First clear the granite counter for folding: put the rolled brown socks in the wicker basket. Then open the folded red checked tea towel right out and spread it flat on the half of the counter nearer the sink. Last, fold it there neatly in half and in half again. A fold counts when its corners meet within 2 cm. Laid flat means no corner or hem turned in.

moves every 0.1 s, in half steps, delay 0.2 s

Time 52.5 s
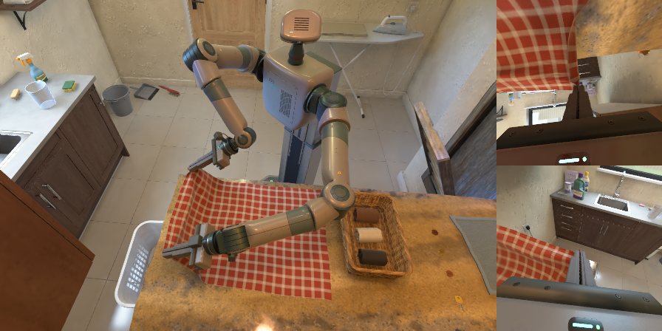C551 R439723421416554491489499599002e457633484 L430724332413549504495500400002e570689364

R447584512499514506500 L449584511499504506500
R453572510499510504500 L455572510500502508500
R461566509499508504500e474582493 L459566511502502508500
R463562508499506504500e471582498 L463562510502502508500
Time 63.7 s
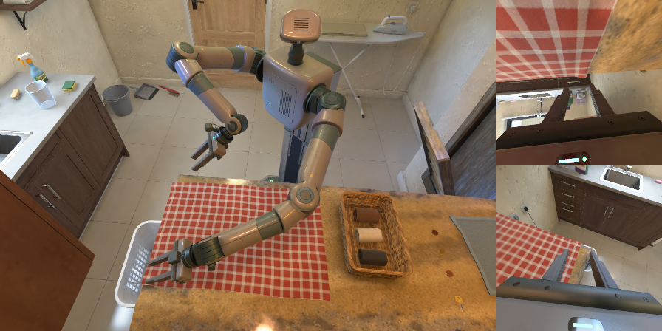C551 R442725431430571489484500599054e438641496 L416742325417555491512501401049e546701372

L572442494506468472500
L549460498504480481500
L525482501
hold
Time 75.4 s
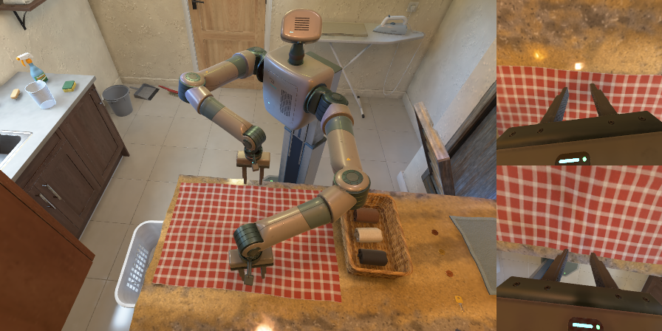C551 R505745421500600501400500507054e445664480 L501745320504600498400503495054e574673364

hold
hold
hold
hold
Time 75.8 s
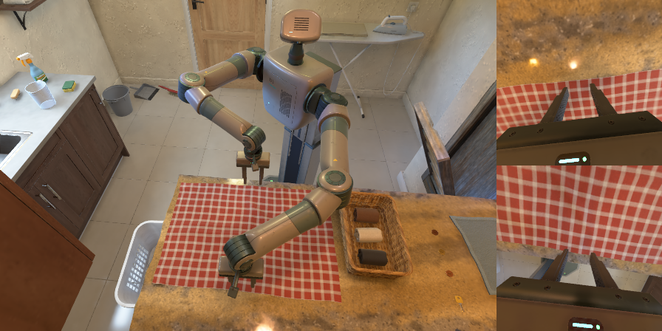C551 R504745421500600501400500507054e445664480 L495745316501600500400501508054e565674365

hold
L499500504
L499500504
hold
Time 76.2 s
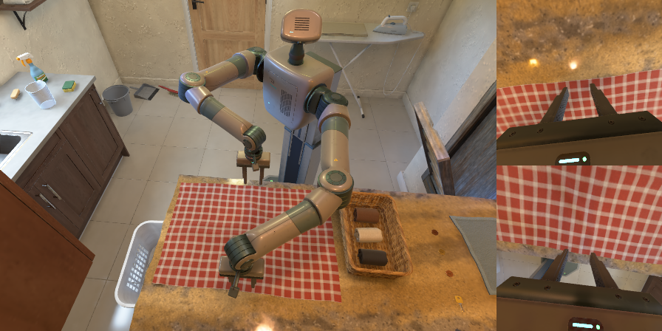C551 R504745421500600501400500507054e445664480 L495746316500600500400500508054e565674365

hold
R502526498 L507526505
R501550494 L511552506
R501564494500502500500 L513566505
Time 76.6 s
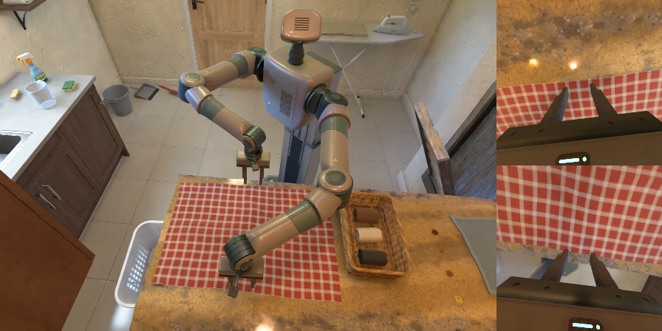C551 R505745421500600501400500507054e445664480 L495746316500600500400500508054e565674365

R502556498 L509556502
R502536502 L503534503
R501518504498500500500 L501514506
hold
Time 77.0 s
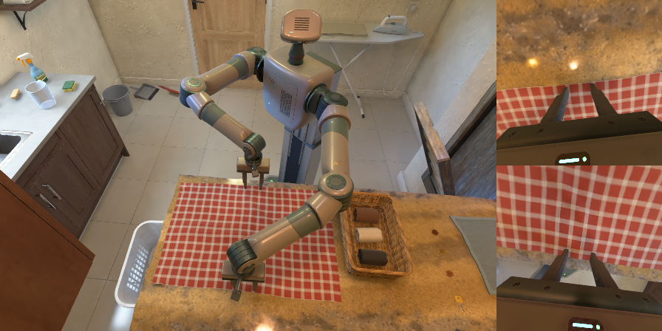C551 R505754420500600501400500508054e445669478 L496755316500600500400500508054e567679364

hold
hold
R499502504500500500490 L501506506502500500490
R499500506500500500490 L501506506500500500490
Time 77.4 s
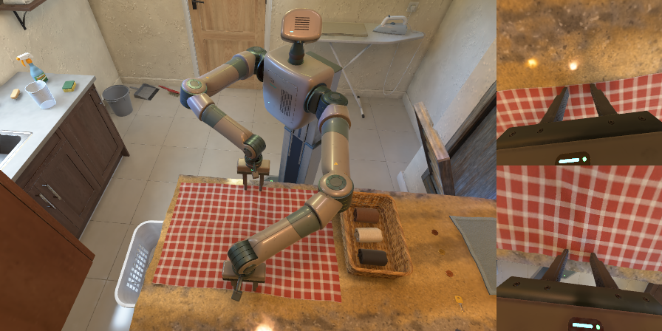C551 R505756420500600500400500508054e445671478 L496756316500600500400500508054e567679364

R499500506500500500490 L502506508500500500492
R500500508500500500490 L502506510500500500490
R500500508500500500490 L502506510502500500492
R500500508500500500490 L502506510502500498490
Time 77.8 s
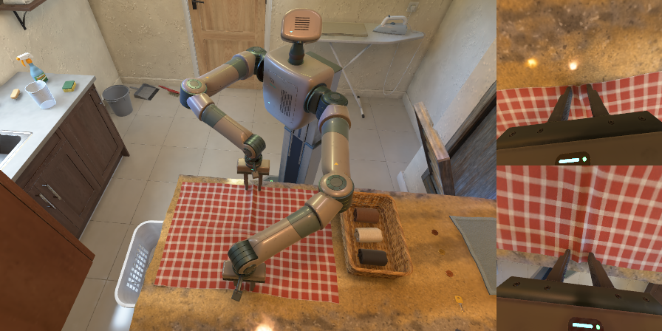C551 R505756420500600500400500508044e445671478 L496756316500600500400500508037e567679364

R500500508500500500490 L500506510502500498492
R500500508500500500490 L500506510500502500490
R500500508500500500490 L500506510500502500490
R502500508500500500492 L502506510500500500492
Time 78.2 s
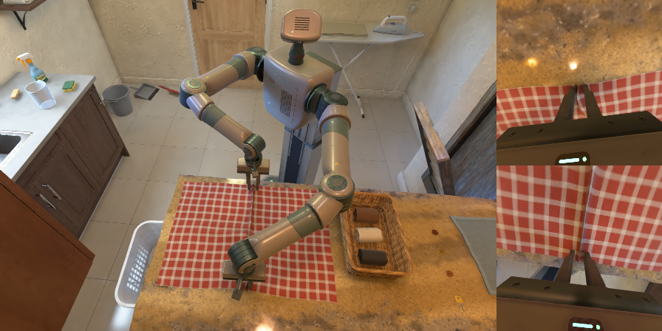C551 R505756421500600500400500508017e445670479 L496756317500600500400500507015e568679364

R502500508500500500493 L502506510500500500494
R500500508 L502506510
R500500508500500500495 L502506510
R500498508 L502502510
